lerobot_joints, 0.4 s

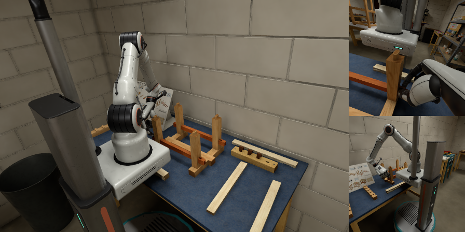R joints -37 41 105 -143 -94 71, 333 195 116, -5 -42 -91, -100 6 3, 0, tips 32 54 177, 31 82 175, 8 50 103, -13 47 96, -28 47 88. Torso joints 588. Base. Camera -316 -684 804, 61 64 -47, 68 -72 -10
{"j1.pos": -36.7, "j2.pos": 41.1, "j3.pos": 105.1, "j4.pos": -143.3, "j5.pos": -93.8, "j6.pos": 71.3, "grip.pos": 0, "thumb_x.pos": 32.0, "thumb_y.pos": 54.4, "thumb_z.pos": 176.6, "index_x.pos": 31.4, "index_y.pos": 82.2, "index_z.pos": 174.9, "middle_x.pos": 8.1, "middle_y.pos": 50.4, "middle_z.pos": 102.7, "ring_x.pos": -13.1, "ring_y.pos": 47.0, "ring_z.pos": 96.0, "little_x.pos": -27.8, "little_y.pos": 47.3, "little_z.pos": 87.8, "t1.pos": 588.4, "forward.pos": 0.0, "left.pos": 0.0, "turn_left.pos": 0.0}

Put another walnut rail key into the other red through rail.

{"j1.pos": -36.7, "j2.pos": 41.1, "j3.pos": 105.1, "j4.pos": -143.3, "j5.pos": -93.8, "j6.pos": 71.3, "grip.pos": 10, "thumb_x.pos": 30.9, "thumb_y.pos": 36.6, "thumb_z.pos": 177.3, "index_x.pos": 30.4, "index_y.pos": 92.1, "index_z.pos": 175.2, "middle_x.pos": 8.1, "middle_y.pos": 50.5, "middle_z.pos": 102.7, "ring_x.pos": -13.7, "ring_y.pos": 47.1, "ring_z.pos": 94.8, "little_x.pos": -26.7, "little_y.pos": 47.9, "little_z.pos": 88.2, "t1.pos": 588.3, "forward.pos": 0.1, "left.pos": -0.2, "turn_left.pos": 0.0}
